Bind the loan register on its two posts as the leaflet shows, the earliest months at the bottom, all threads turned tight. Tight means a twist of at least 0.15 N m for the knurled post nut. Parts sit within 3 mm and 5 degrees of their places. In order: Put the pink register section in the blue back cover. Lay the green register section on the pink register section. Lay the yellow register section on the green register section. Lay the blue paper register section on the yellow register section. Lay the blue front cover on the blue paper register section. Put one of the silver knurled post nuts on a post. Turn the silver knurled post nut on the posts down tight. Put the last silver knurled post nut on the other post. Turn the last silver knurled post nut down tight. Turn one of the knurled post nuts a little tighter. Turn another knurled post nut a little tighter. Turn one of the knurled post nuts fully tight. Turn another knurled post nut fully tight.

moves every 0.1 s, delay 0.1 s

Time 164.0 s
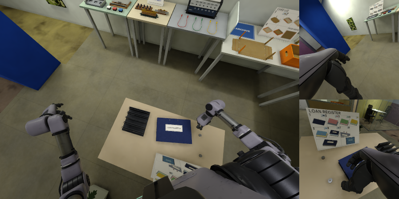C569 R612709274529593479421512440044t515517624i523576625m505576625r489540566l473538559e631618235 L362662294500599515570510429096t515512623i526395624m505394625r484394622l460398603e419640202

R528497485502476513500
R523497488501480511500
R518498491501485508500
R512499494500490505500
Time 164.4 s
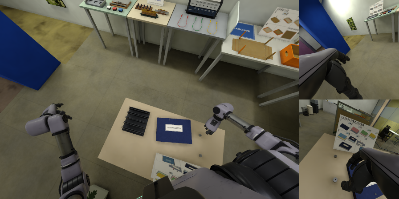C569 R622708269519598489441502420044t515517624i523576625m505576625r489540566l473538559e637611235 L362662294500599515570510429096t515512623i526395624m505394625r484394622l460398603e419640202

R506499497500494503500
R501500499500498501500
R500500500
hold
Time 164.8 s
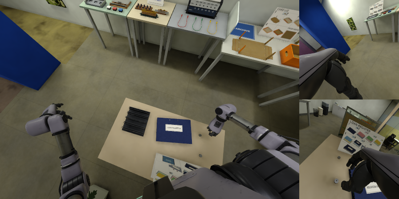C569 R625707267515599491449500414044t515517624i523576625m505576625r489540566l473538559e638608235 L362662294500599515570511429096t515512623i526395624m505394625r484394622l460398603e419640202

hold
hold
B498503499
B492513496
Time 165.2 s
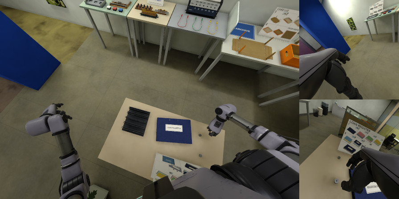C569 R625707267515598491449500414044t515517624i523576625m505576625r489540566l473538559e638608235 L362662294500599515570511429096t515512623i526395624m505394625r484394622l460398603e419640202

B484526492
B477539488
B472547485
B470551484
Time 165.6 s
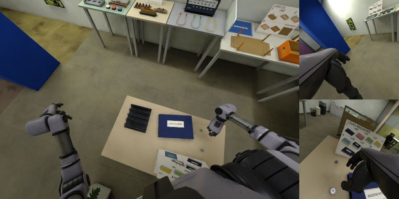C569 R625711265515598491448500415044t515517624i523576625m505576625r489540566l473538559e639612236 L362667294500599515569511429096t515512623i526395624m505394625r484394622l460398603e420644203

R499501498 B471549485
B475541487
B481531490
B490517495
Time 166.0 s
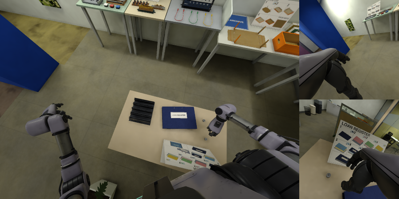C568 R621708262515598491449500414044t515517624i523577625m505576625r489540566l473538559e634609230 L357663289500599515570510429096t515512623i526395624m505394625r484394622l460398603e415641197

hold
hold
hold
hold
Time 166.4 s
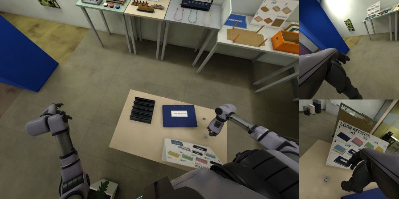C569 R625707270515598491449500414044t515517624i523576625m505576625r489540566l473538559e638608238 L362662295500599515570511430096t515512623i526395624m505394625r484394622l460398603e419640203

hold
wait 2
R500504500e500504500 L500504500e500504500
R500511500e500511500 L500511500e500511500
R500518500e500518500 L500519500e500518500
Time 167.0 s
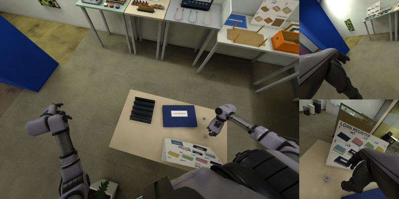C569 R625709270515598491449500414044t515517624i523576625m505576625r489540566l473538559e638610238 L362663295500599515570511430096t515512623i526395624m505394625r484394622l460398603e420642203

R500524500e498525499 L500524500e501522500
R500527500e496529497 L500527500e501523499
R500527500e496529498 L500527499e501523499
R500523500e499524499 L500523500e500522500
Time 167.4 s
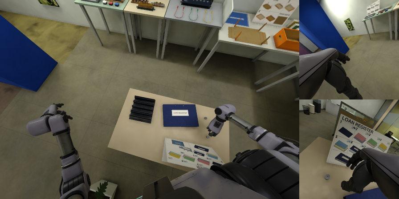C569 R623714263515598491448500414044t515517624i523576625m505576625r489540566l473538559e634617230 L359669290500599515570510429096t515512623i526395624m505394625r484394622l460398603e417646197

R500520500e501520500 L500520501e500521500
R500520500e501519500 L500520501e500521500
R500521500e500520500 L500520500e500521500
R500522500e500522500 L500521500e500522500
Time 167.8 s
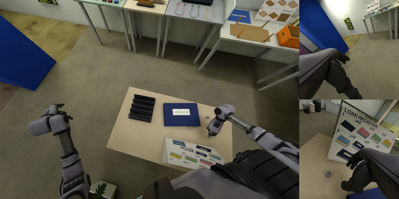C569 R623711264515598491449500414044t515517624i523576625m505576625r489540566l473538559e635612232 L359666290500599515570511430096t515512623i526395624m505394625r484394622l460398603e418642198

R500522500e500521500 L500521500e500522500
R500519500e502518501 L500519500e499521500
R500513500e506510504 L500514500e498520500
R500507500 L500507500
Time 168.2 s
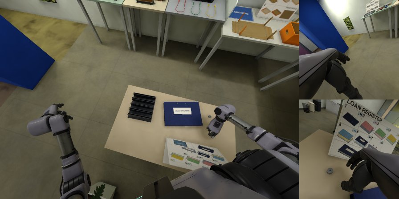C570 R620717264515598491449500414044t515517624i523576625m505576625r489540566l473538559e632618232 L357672290500599515570511430096t515512623i526395624m505394625r484394622l460398603e415648198

hold
R500500500
hold
hold
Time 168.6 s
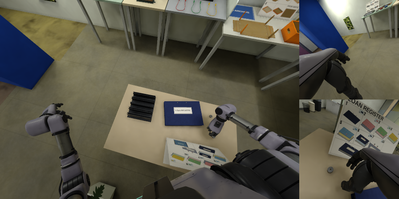C568 R623707266515598491449500414044t515517624i523576625m505576625r489540566l473538559e636608234 L360662292500599515570511430096t515512623i526395624m505394625r484394622l460398603e417640200

R505505495501500502500
R510511489502500504500
R516518482504500506500
R518520479505500507500
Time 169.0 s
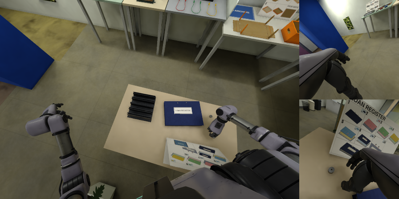C568 R625710264512599492449499414044t515517624i523576625m505576625r489540566l473538559e637608233 L360662292500599515570511430096t515512623i526395624m505394625r484394622l460398603e417640200

R513514485
hold
hold
hold
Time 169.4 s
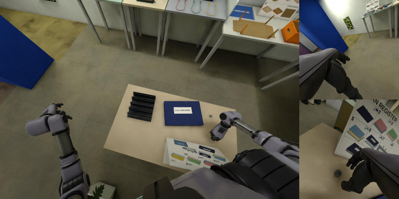C568 R629715259506600496449500414044t515517624i523576625m505576625r489540566l473538559e637607230 L360662292500599515570511430096t515512623i526395624m505394625r484394622l460398603e417640201

R501500500500500500500
hold
R504505496501500502500t500504500i500496500m500496500
R509514489503500504500t500505500i500495500m500495500
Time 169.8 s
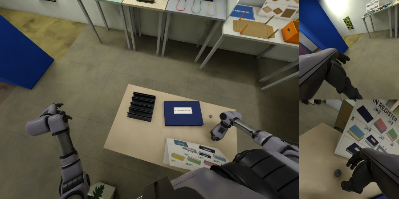C568 R630715259506600497449500414044t515517624i523576625m505576625r489540566l473538559e637608230 L360662292500599515570511430096t515512623i526395624m505394625r484394622l460398603e417640200

R512520486503500505500i500495500m500495500
R508521490t500504500i500495500m500495500
R503517496501500501500t500503500i500495500m500495500
R500511499t500503500i500495500m500495500
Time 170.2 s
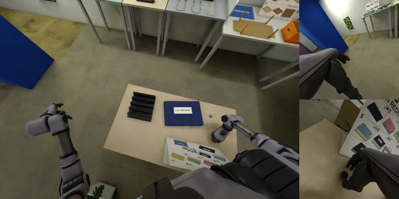C568 R633723254500600500449500414033t515522624i523570625m505570625r489540566l473538559e633614227 L360662292500599515570511430096t515512623i526395624m505394625r484394622l460398603e417640201

R501505499t500503500i500495500m500495500
R501502500t500503500i500495500m500495500
R500501500t500504500i500495500m500495500
Rt500504500i499495500m500495500
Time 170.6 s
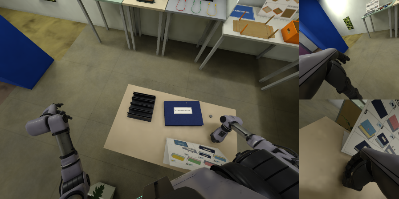C568 R633725254500600500449500414023t515526624i522564625m505564625r489540566l473538559e632616227 L360662292500599515570511430096t515512623i526395624m505394625r484394622l460398603e417640200

Rt500504500i499495500m500495500
Rt500502499i500498499m500498499
Rt501509498i500496498m500496498r500500499l500500499
Rt502516495i500493497m500494496r500500497l500500497
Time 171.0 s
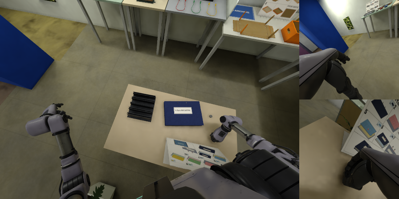C568 R633725254500600500449500414020t515526624i522561626m505561626r489540566l473538559e632616227 L360662292500599515570511430096t515512623i526395624m505394625r484394622l460398603e417640200

Rt502518495i499492497m500493496
Ri499491498m500492497r500500497
Rr500500497l500500498
Rl500500498
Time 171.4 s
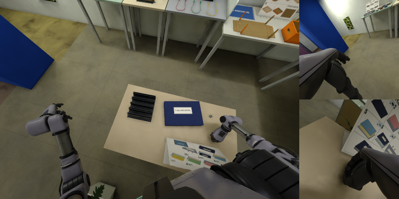C568 R633725254500600500449500414017t515529624i522561625m505560625r489540562l473538556e632616227 L360662292500599515570511430096t515512623i526395624m505394625r484394622l460398603e417640200

Ri499491497r500500497l500500498
R501500501r500501497l500501498
hold
Rr500501498l500501498
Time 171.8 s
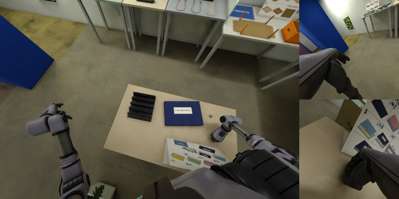C568 R634725254500600500449500414017t515528624i522561626m505560625r489540559l473538554e632616227 L360662292500599515570511430096t515512623i526395624m505394625r484394622l460398603e417640200

hold
Rr500501498l500501498
R500498500
R500493500
R500485501
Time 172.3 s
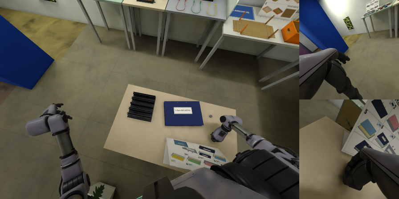C568 R634725254500600500449500414017t515528624i522561625m505560625r488542556l472540551e633614227 L360662292500599515570511430096t515512623i526395624m505394625r484394622l460398603e417640200

R500473502
R497463505500499501500
R488463517500498501500
R478469530500496501500
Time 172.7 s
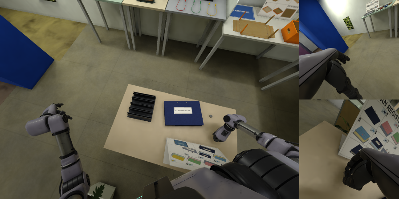C568 R633713256500600500450500414017t515528624i522561625m505560625r488542556l472540551e642597234 L360662292500599515570510429096t515512623i526395624m505394625r484394622l460398603e417640200

R471482540500495501500
R468493545500495500500
R467501545499495500500
R466502547500494500500
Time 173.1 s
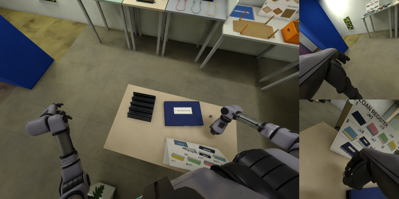C568 R621706272500600500456500410017t515528624i522561625m505560625r488542556l472540551e636607238 L360662292500599515570511430096t515512623i526395624m505394625r484394622l460398603e417640200

R466502548500494500500
R467502548500495500500
R467502547500495500500
R466502548501494499500
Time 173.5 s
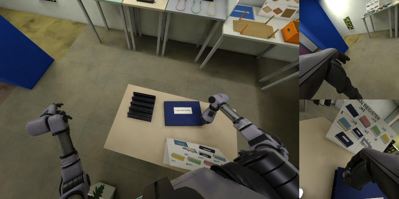C568 R607707292499600500463499407017t515528624i522561625m505560625r488542556l472540551e618628246 L360662292500599515570511430096t515512623i526395624m505394625r484394622l460398603e417640200

R466502548501494499500
R467502546500494499500t500516496r500501500l500501500
R468502546500494499500
R469502544500495499500
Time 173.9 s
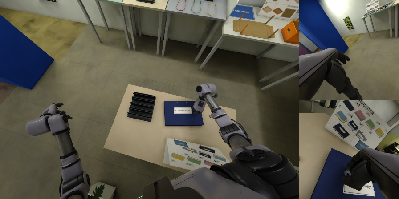C568 R595708309499600500470500405017t515528624i522561625m505560625r488542556l472540551e600637258 L360662292500599515570511430096t515512623i526395624m505394625r484394622l460398603e417640201

R474501536501496499500
R479500528501496500500
R486501520
R490501515500498499500t502517495
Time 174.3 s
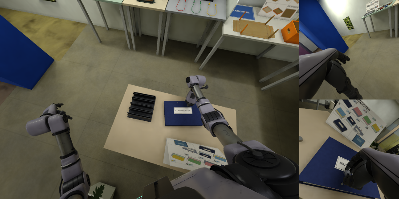C568 R583708326499600500476500403017t514528624i522560625m505560625r488543556l472540551e579635277 L360662292500599515570511430096t515512623i526395624m505394625r484394622l460398603e417640200

hold
R499500502
hold
hold
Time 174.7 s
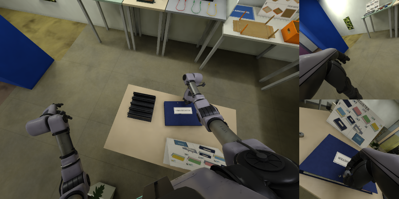C568 R581708328500600500477500403017t514528624i522560625m505560625r488543556l472540551e576634280 L360662292500599515570511430096t515512623i526395624m505394625r484394622l460398603e417640200

hold
R501502500
R502505499
R502506499
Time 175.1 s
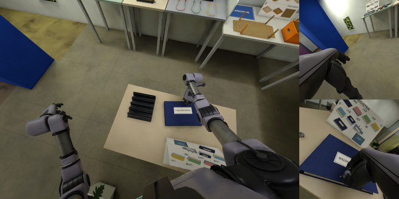C568 R582709328500600500477500403017t514528624i522560625m505560625r488543556l472540551e576634280 L360662292500599515570511430096t515512623i526395624m505394625r484394622l460398603e417640200

R502505499t503517495
R501505499
R501505499
R501506499501500501500
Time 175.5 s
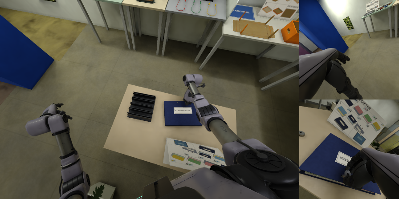C568 R583711328500600500477500403017t515528624i522561625m505560625r488543556l472540551e575633280 L360662292500599515570511430096t515512623i526395624m505394625r484394622l460398603e417640200

R502506499
R502506499
R501504500
R500504501
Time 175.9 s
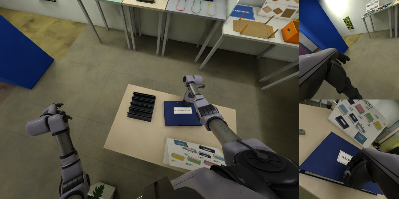C568 R583713328499600501477500403017t515528624i522561625m505560625r488543556l472540551e575633281 L360662292500599515570511430096t515512623i526395624m505394625r484394622l460398603e417640200

R500504500
R500504500
R500504500
R500504500
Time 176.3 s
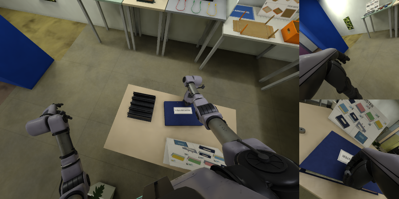C568 R583715328499600501477500403017t515528624i522561625m505560625r488543556l472540551e574632282 L360662292500599515570511430096t515512623i526395624m505394625r484394622l460398603e417640200

R500503500
R500502500
R500502500
hold
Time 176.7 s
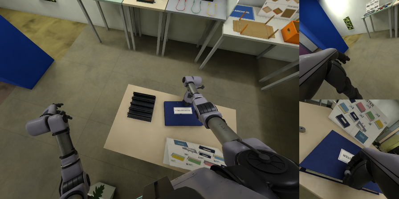C568 R583716328499600501477500403017t515528624i522560625m505560625r488543556l472540551e573631284 L360662292500599515570511430096t515512623i526395624m505394625r484394622l460398603e417640200

R499502499
hold
hold
R500502499500508500500
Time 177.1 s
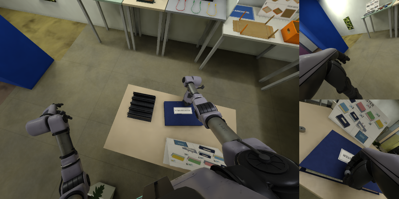C568 R583716328499600501477501403017t515528624i522561625m505560625r488543556l472540551e573631284 L360662292500599515570511430096t515512623i526395624m505394625r484394622l460398603e417640200

R499502499500519500500
R499502500500534500500
R499502500500545500500
R499502500500553501500
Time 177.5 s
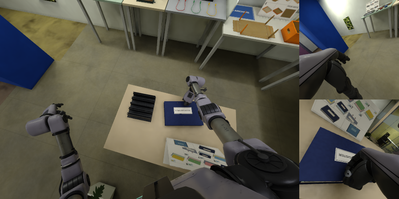C568 R583716328500600501446501416017t515529624i522561625m505560625r488543556l472540551e577631282 L360662292500599515570511430096t515512623i526395624m505394625r484394622l460398603e417640200

R499502500500554501500
R500502500500555501500
R500502500501555502500
R500501500501554502500
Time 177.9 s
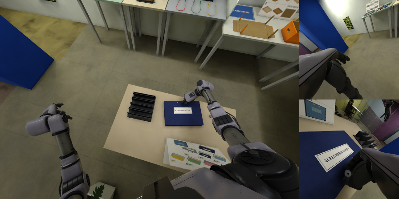C568 R583716328501600500403501476017t515529624i522561625m505560625r488543556l472540551e596634267 L360662292500599515570510430096t515512623i526395624m505394625r484394622l460398603e417640200

R500501500501554501500
R500502501500554501500
R500502500501553501500
R500502500501549501500
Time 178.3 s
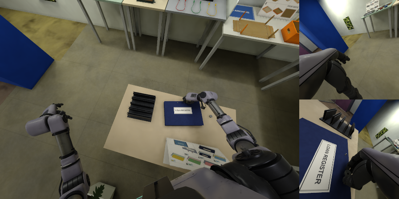C568 R583717328501600499418501557017t515529624i522561625m505560625r488543556l472540551e611634244 L360662292500599515570510430096t515512623i526395624m505394625r484394622l460398603e417640200

R500501500501547501500
R500501500501544500500
R500502500501544500500
R500502500501546500500
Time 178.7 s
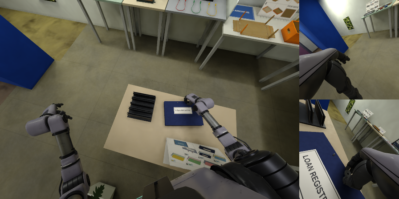C568 R583716329499600500469500595017t515529624i522561625m505560625r488543556l472540551e604640231 L360662292500599515570511430096t515512623i526395624m505394625r484394622l460398603e417640200

R500502500501548500500
R500502500500551499500
R501502500500554499500
R501502500500555499500
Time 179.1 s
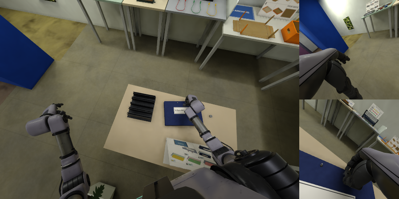C568 R583717329499600500539500592017t515529624i522561625m505560625r488543556l472540551e589647228 L360662292500599515570511430096t515512623i526395624m505394625r484394622l460398603e417640200

R501501500500554500500
R501501500500554500500
R501502499500554499500
R501501499499554499500
